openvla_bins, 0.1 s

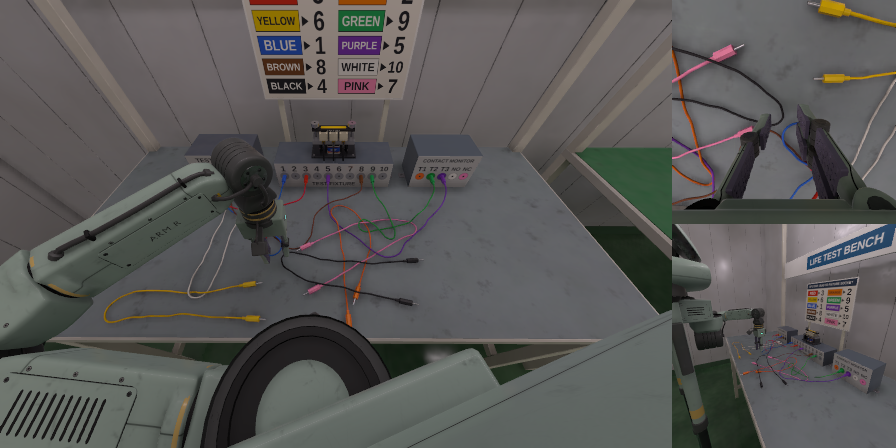R -144 65 535, -1 61 79, -99 10 -8, 33. Base. Head -18 52. Camera 527, 0 -62 -79

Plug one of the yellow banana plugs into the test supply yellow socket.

125 125 121 129 140 144 77 128 128 128 128 128
